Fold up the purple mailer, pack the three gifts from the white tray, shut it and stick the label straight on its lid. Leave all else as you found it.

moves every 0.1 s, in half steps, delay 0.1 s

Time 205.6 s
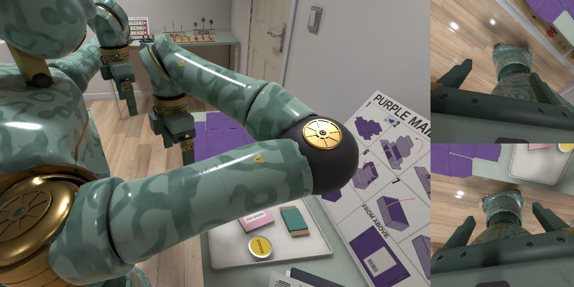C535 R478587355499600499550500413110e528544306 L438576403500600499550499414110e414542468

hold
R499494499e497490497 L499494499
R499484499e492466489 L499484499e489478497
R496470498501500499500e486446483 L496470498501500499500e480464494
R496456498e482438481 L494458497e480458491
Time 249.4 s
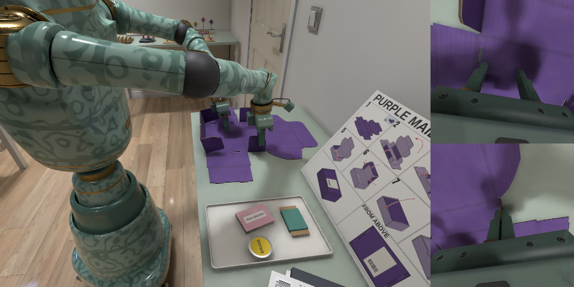C535 R538620417508600501506501400002e491539364 L511627457518598501505500400055e468546514

R477482500500498500507 L497526503
R463476502502498496500 L497528503
R455476502502498490507
R450484503500496486500 L498528504500498500500
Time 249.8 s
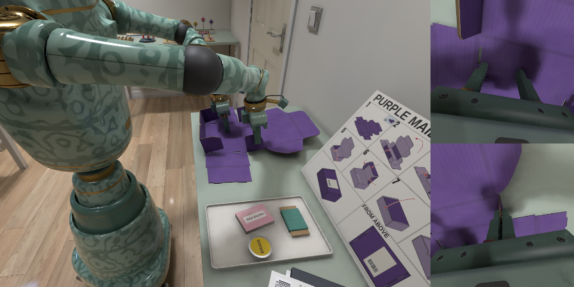C535 R532616416516599500505500400003e492534357 L511627457517598501504500400055e468546514

R448492503502496484500
R448502503503498483500
R448512503503498483500
R450520503500498486500e500494500
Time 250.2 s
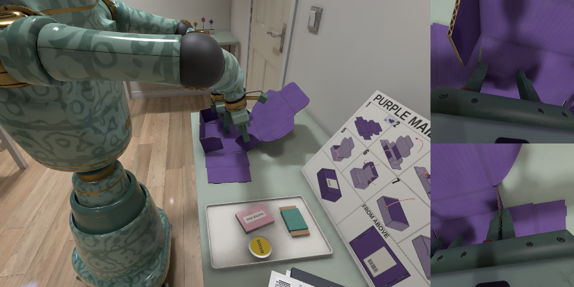C535 R522615415532595502505500400003e493529352 L511627457518598501504500400055e468546514

R457524505500496486500
R465526503502496487500
R470526504503496492500
R477526505
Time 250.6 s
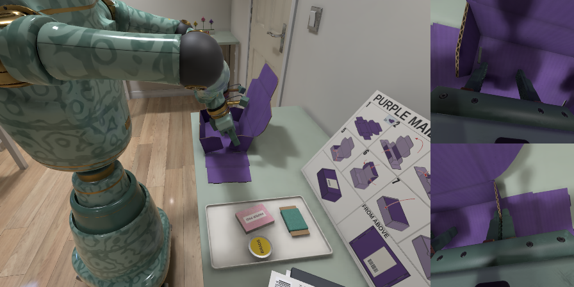C535 R515619415543590502505500400003e493531353 L511627457518598501504500400055e468546514

R483522505500498503500
R489514505
hold
hold
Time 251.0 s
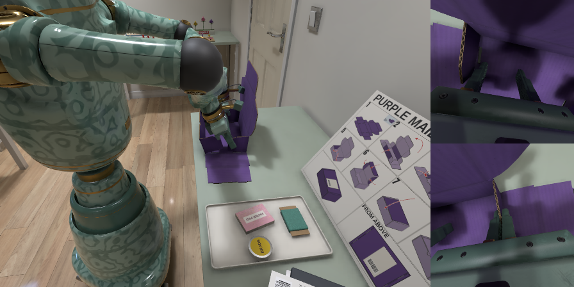C535 R514621415544590502505500400003e493532353 L511627457518598501504500400055e468546514

R493512504501498499500
R491514505500498494500
R494512506
hold
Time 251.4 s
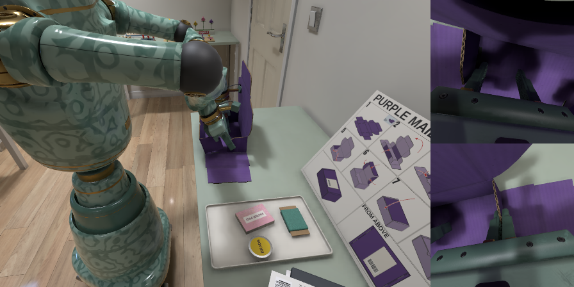C535 R513622415547588502505500400003e492534354 L511627457518598501504500400055e468546514

hold
L500496500499498496500
L501464499500500489490
L503428500500500477500
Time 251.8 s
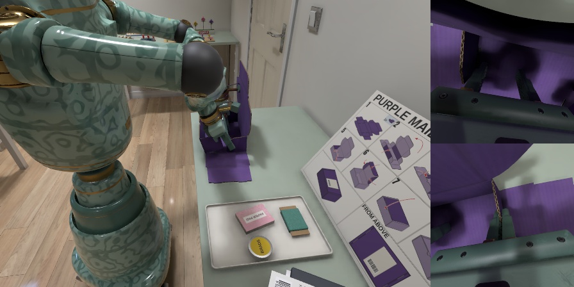C535 R513623415546589503505500400003e492534354 L511625457520598501504500400055e468546514

R497502500500498500500 L498410507501500472500e488454534
L497424523501500469500e479462542
L499446540501500469500
L496474551501500469500
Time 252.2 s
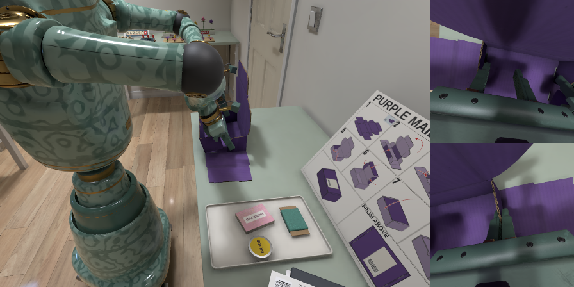C535 R513623415546589503506500400003e493534354 L510608460541591501503500400045e465538522

L493500551501500469488
L492532535502500468500
L493556515502500470500
L496564504501500475500
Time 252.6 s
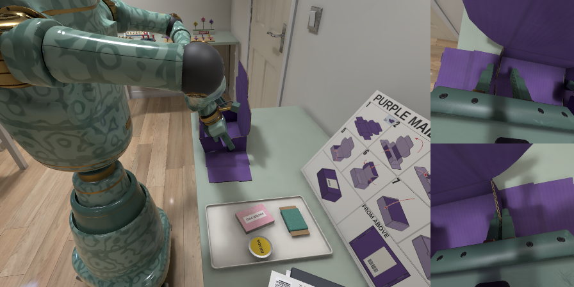C535 R513623415546589503506500400003e493534354 L509612469563577502504500400033e453546531

L500560500500500480500e489546488
L511540500500500489500e500524486
L521522499502500496497e509508489
L523516500
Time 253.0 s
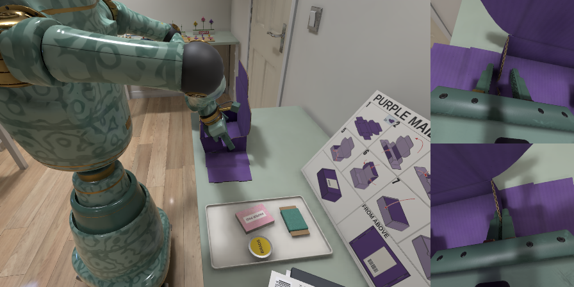C535 R513623415546589503506500400003e492534354 L512621469571571503504500400030e453551529

L520518500
L511514500
L504508502499500499469
hold
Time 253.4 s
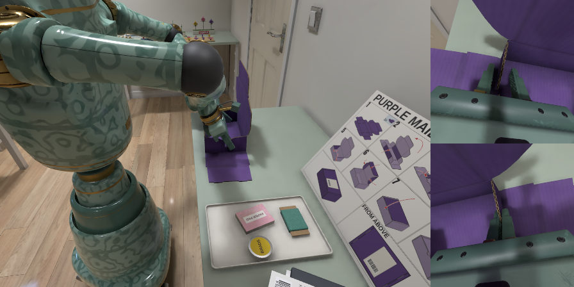C535 R513622415546589503506500400003e492534354 L514622469570571502504500400016e454552528

R500504500
hold
hold
hold
R500500500500500500500
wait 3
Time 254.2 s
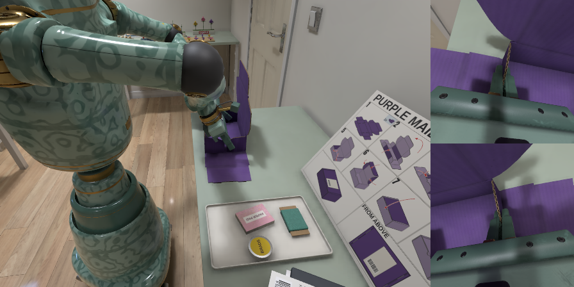C535 R512622415546588503506500400003e492534354 L515622470570571503504500400002e454552528

R501500501500500500523 L500514497
R497494500 L500518497
R480464500 L500520497
R466432496500498503500
R471418484500500511500
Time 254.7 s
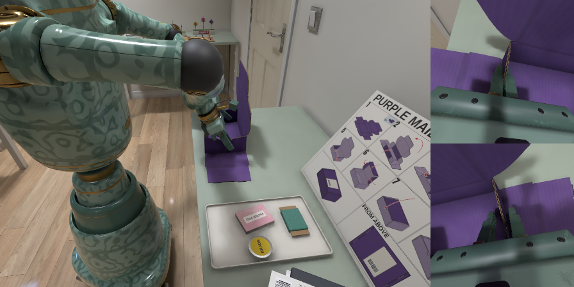C535 R510619415547588503506500400026e493531353 L515622470570571503504500400002e454552528

R484422466500500517500
R500456436500500520500
R509492411500500523474
R512510400500500523500
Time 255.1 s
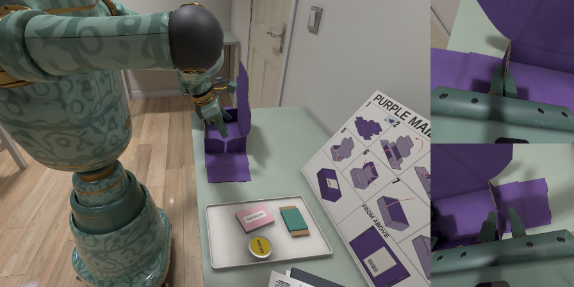C535 R506604405535593503507501400026e491519336 L515622470570571503504500400002e454552528

R513518401500500523500
R512530405498500521500e471510423
R510544413498500521500e472518436
R509564431501500521500e480532459
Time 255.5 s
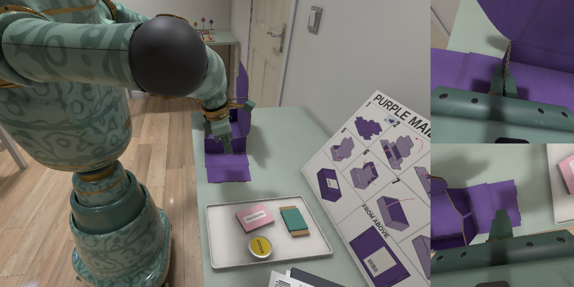C535 R508608386521598504507502400000e486521321 L515622470571571503504500400002e454552528

R507578449501500521500
R505568473500500520500
R503550492498500518500
R501536501500498511500 L500520500
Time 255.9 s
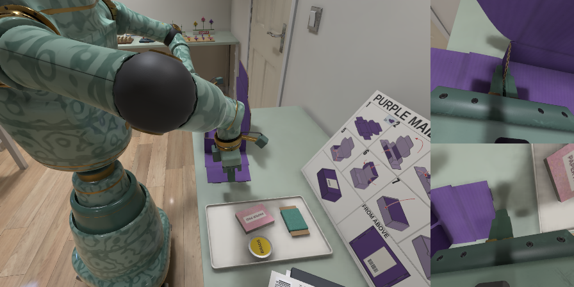C535 R509624374503600504506504400000e484531317 L515622470570571503504500400002e454552528

R501528501
R501516499500500500500
hold
R501510499
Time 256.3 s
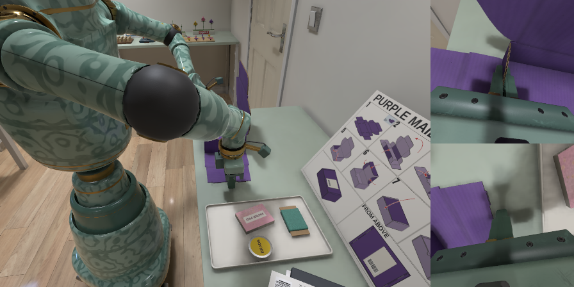C535 R509628375500600504507504400000e484533318 L515622470570571503504500400002e454552528

hold
R500510500
R496506510500502500500
R491502520500504500500
R490500527
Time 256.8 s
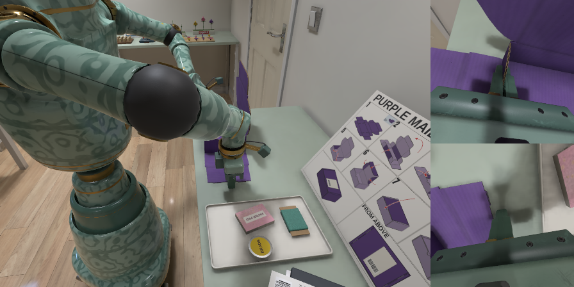C535 R509628375500600503506503400000e484532318 L515622470571571503504500400002e454552528

R495498524
R500488517
R500476517
R500466520508500500500
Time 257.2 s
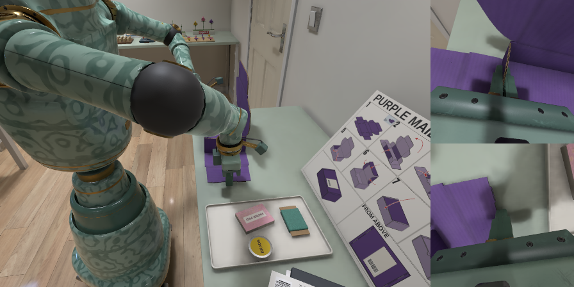C535 R508626377500600502505502400000e485531320 L515622470571571503504500400002e454552528

R501462524516500502500
R501462530520500500500
R499464534520500500500
R499470537518500502500
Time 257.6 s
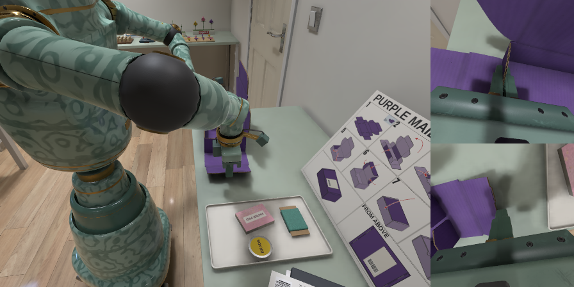C535 R507618380500599511504511401000e483528316 L515622470571571503504500400002e454552528

R499480528513500502500
R500506489500500500500
R504534452489500500500
R502558456486500500500
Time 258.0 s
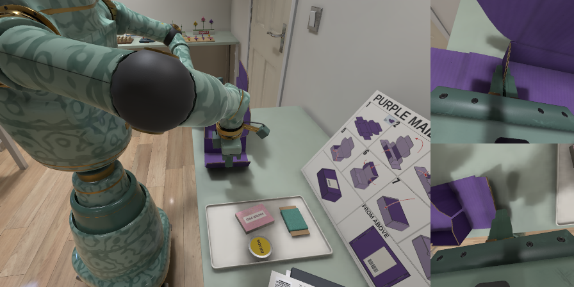C535 R507616381499599515505515401000e482529314 L515622470571571503504500400002e454552528

R502568479487500498500
R501544507496500498500
R502510526506500500500
R499484528513500502500
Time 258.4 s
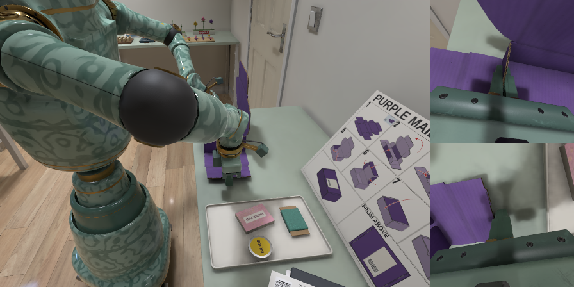C535 R507627378500600509505509401000e483534317 L515622470571571503504500400002e454552528

R501470530518500502500
R499464534525500501500e489490477
R498464538531500501520
R498472535535498502500
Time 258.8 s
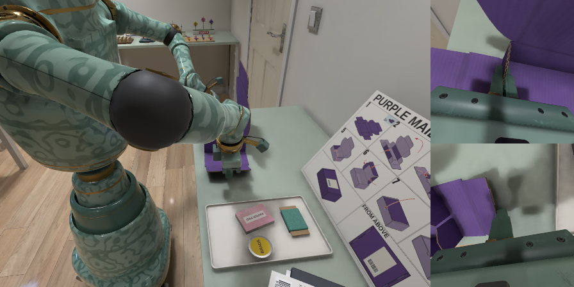C535 R507621381500598521504521402000e481532313 L515622470571571503504500400002e454552528

R499474528535498502538
R499464534525500501500
R500452550516500502515
R499452562508500500500
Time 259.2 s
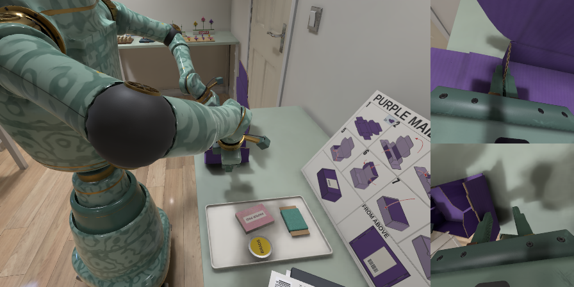C535 R507613390498590544504544410053e478533308 L515622470570571503504500400002e454552528

R500458569506500497500
R503470578503504492500
R508480584502508484500 L500518500500500500500
R510492579498510483500 L501512501500500506500
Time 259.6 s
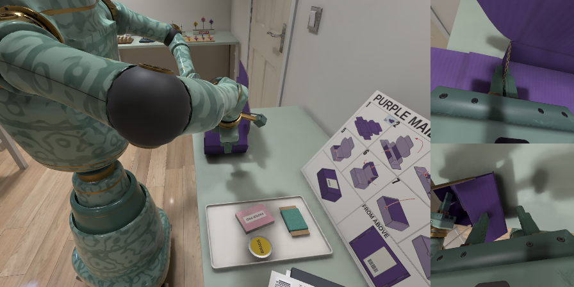C535 R507605403502588547504547412055e482531315 L515622470570571503504500400002e454552528

R508504569493508484497 L501506501498500510500
R509518553489506486500 L501504501
R509528538486506486500 L500504500500500506500
R509532524482506484500
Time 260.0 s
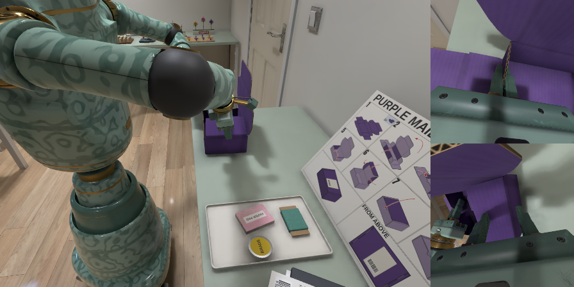C535 R509607419516590540504540408051e490530332 L515622470568573503504500400002e454551528

R510534513478506485500e513500560
R514538509476506484500e511502564
R515536507476504481497 L499506496
R514534503476504481500
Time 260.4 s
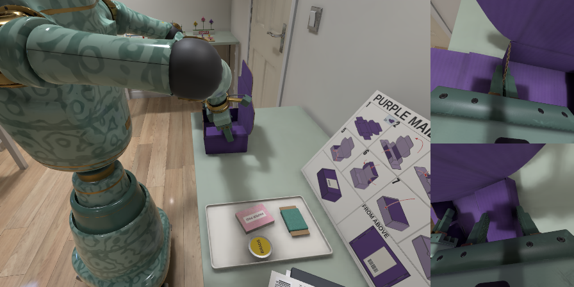C535 R511613421529593522504522403050e492530345 L515622471567574504505501400002e455551528

R513532502476504478496
R516534499479502478500
R514534497482500481495
R513536496489500488500
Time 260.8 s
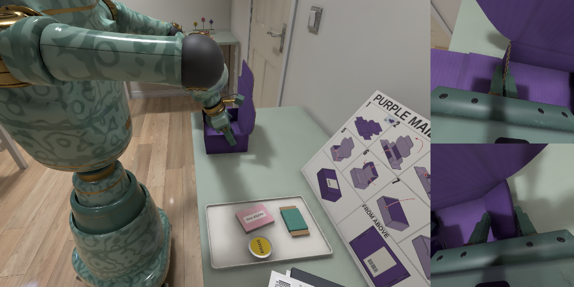C535 R514618420543590506504505400047e493531355 L515622471567574504505500400002e455551528

R511534497497500497490
R509524495501500501490
R504516493501500501490
R503510489500500500481
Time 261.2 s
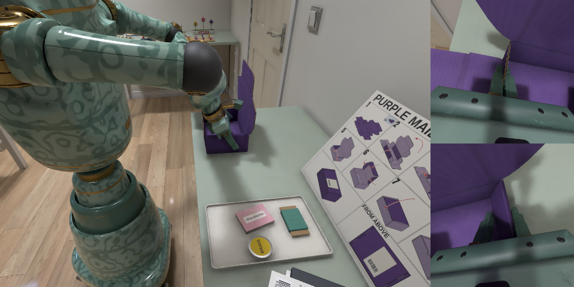C535 R516623419547588503505501400034e492535357 L515622471567574504506501400002e455551528

R502508490500500500490
R502506496499502499491
R502504493497502497490
R502502493499502499490
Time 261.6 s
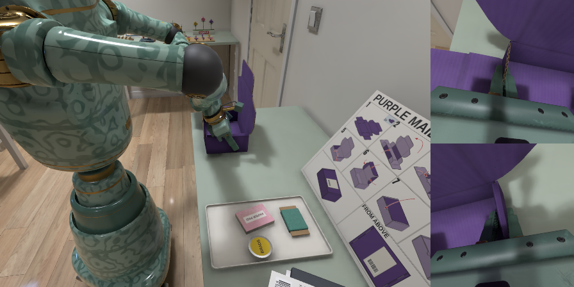C535 R516623418548588503505501400019e492535356 L515622471567574504506501400002e454551528

R501502499499502499494
hold
hold
hold
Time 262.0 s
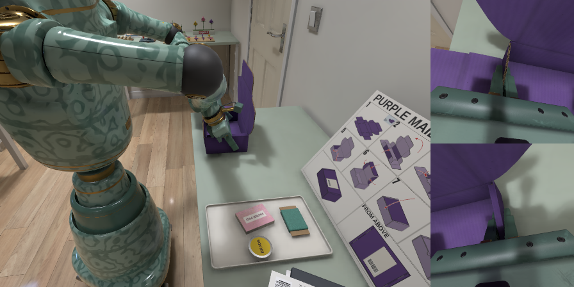C535 R516624416548588503505500400009e492535355 L515622471567574504506501400002e454551528

hold
hold
hold
hold
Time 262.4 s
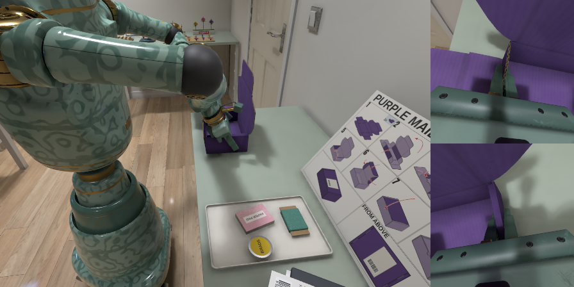C535 R516624416548588503505500400009e492535355 L515622471568574504506501400002e454551528

hold
R501502501500502497500
R501508499500500489500
R500516497500498477500
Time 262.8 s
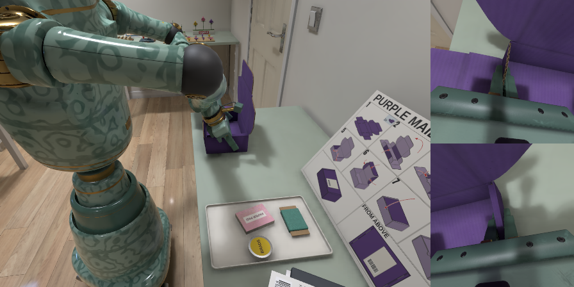C535 R516623416549587503506500400009e492535355 L515622471568574504506501400002e454551528

R499526496e493542501
R497534497500500494500e492544494
Re493534498
hold
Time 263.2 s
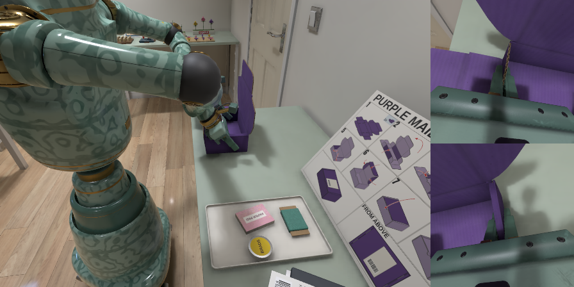C535 R516624416558582504506500400009e491539354 L515622471568574504506501400002e455550528

hold
R496534496499500501509
R497532494490500501500
R499530493482500498500
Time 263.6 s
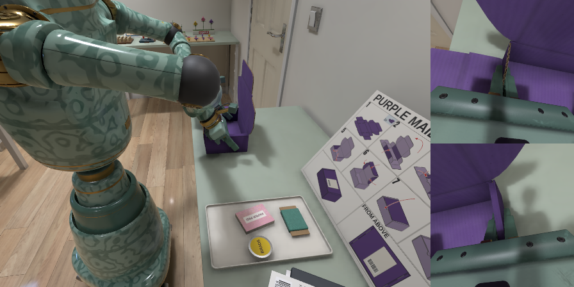C535 R516624416557582503506499400018e491540355 L515622471568574504505501400002e455550528

R502524493485500495500
R502524496
hold
hold
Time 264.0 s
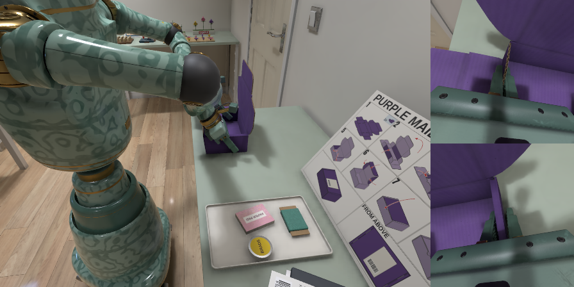C535 R516625416556583499509493401018e491539356 L515622471568574504506501400002e455550528

R503510497504506507500
R501496499512506516500
R506490497508504509500
hold
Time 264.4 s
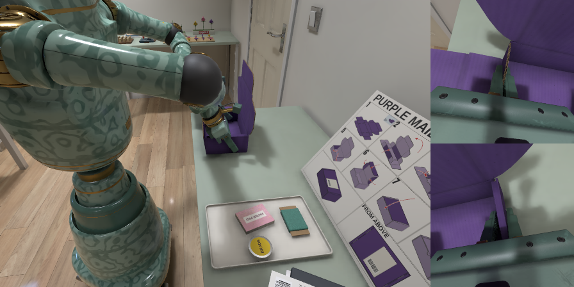C535 R516624416548588504507500400018e492538352 L515622470567574503504500400002e455550528

hold
hold
hold
R501500499500500500489
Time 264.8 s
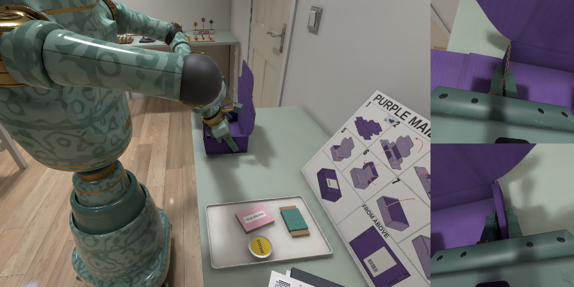C535 R516624416549587503506500400018e492538353 L515622470567574503504500400002e455550528

hold
hold
hold
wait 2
R499508501500500489500
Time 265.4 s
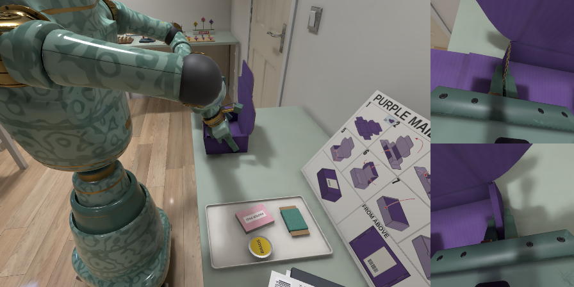C535 R516624416549587503506500400009e492538352 L515622470567574503505500400002e454550528

R499518501502500479500
R497526500502500484500
R497534500
R494536500499500499500
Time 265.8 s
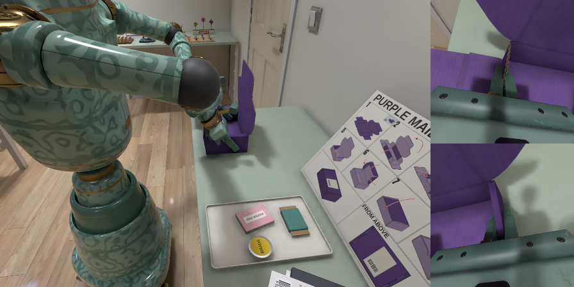C535 R516624416557582504506501400009e491540353 L515622470567574503505500400002e455550528

hold
hold
R496534498499500499509
R496532498490500498500e498514527
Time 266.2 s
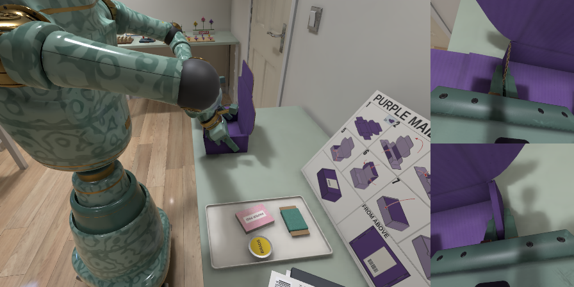C535 R516624416557582504506500400009e491541353 L515622470567574504505500400002e455550528

R496530496482500498500
R497526497486502494500
hold
R499528496
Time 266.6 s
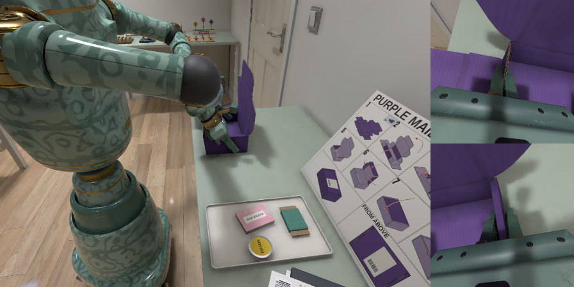C535 R516625416556583500508494401019e492539355 L515622470567574503505500400002e455551528

hold
hold
R499522499503504494500
R499518499511504495488
R500516497510504493500
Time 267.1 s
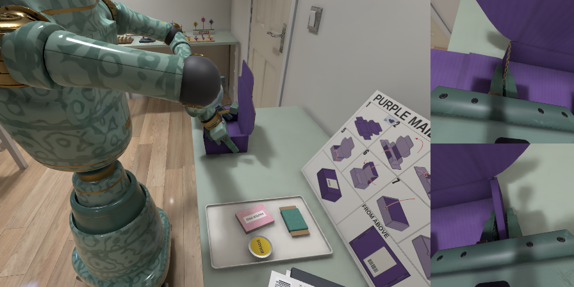C535 R516625416555584504508499400018e492540353 L515622470568574503505500400002e455551528

hold
hold
hold
hold
L499506496499502501513
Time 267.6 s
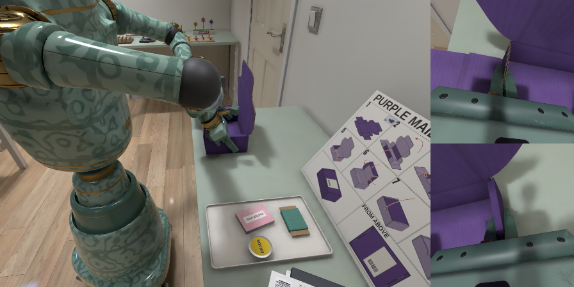C535 R516625416554584504506501400009e492540353 L515622470568574503505500400002e455551528

hold
hold
hold
hold
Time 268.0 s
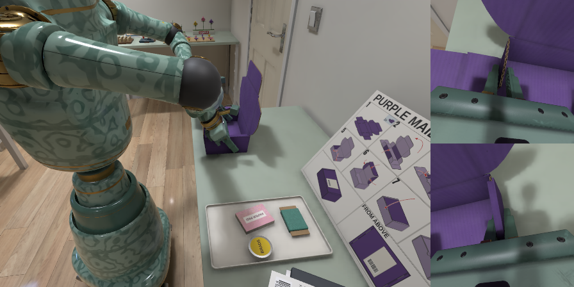C535 R516625416554584504507501400009e492540353 L515622470567574502504500400015e455550528

L504506502
L508508503
L510508502
L508508500
L506506500
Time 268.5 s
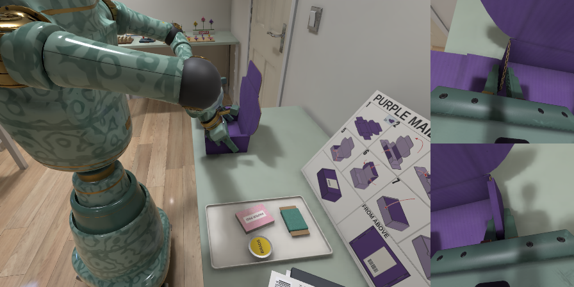C535 R516625416554584504507501400009e492540353 L516623470567574502504500400015e455551528

hold
hold
L503500503501500513500
L504498504500500523500
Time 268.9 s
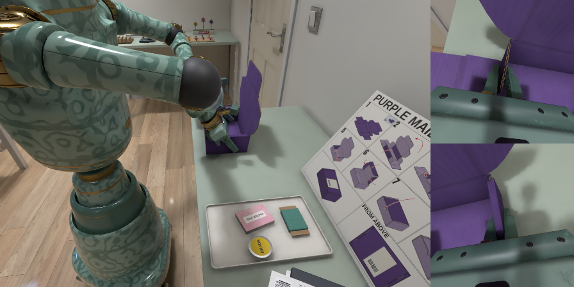C535 R516625416554584504507500400009e492540353 L517624470566575502504500400015e455551527

L504496502498500516500
hold
L500498500500500503500
hold
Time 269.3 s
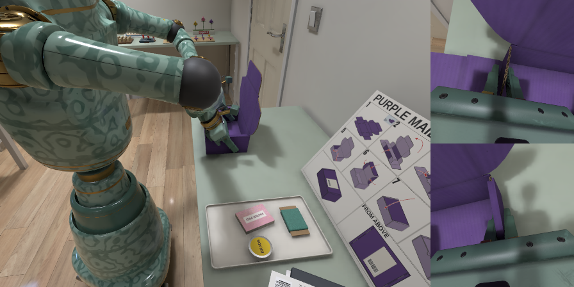C535 R516625416554584504507500400009e492540353 L517623470558581502504499400015e457547527

hold
L500500500500500500485
hold
hold
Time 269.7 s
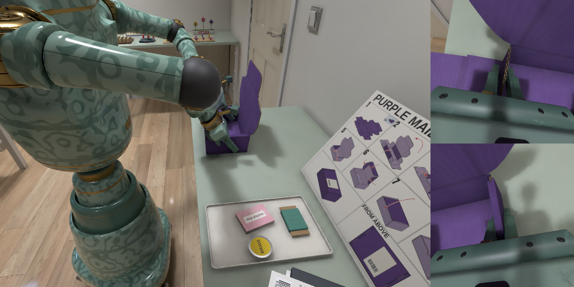C535 R516625416554584504507500400009e492540353 L517623470558582502504500400002e457547527

L503502500
L501502499500500497500e503498497
L500506500500500486500
L499508499500500477500
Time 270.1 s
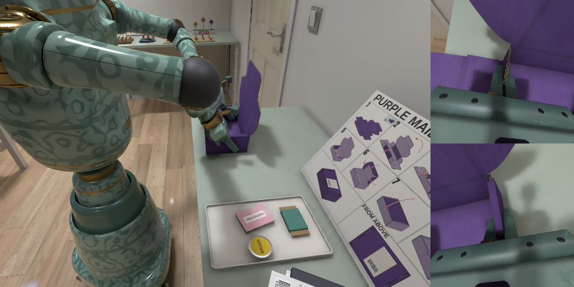C535 R516625416554584504507500400009e491540353 L517623470562579502504500400002e457548527

L499506499502500484500
hold
hold
R500522497
R500526497
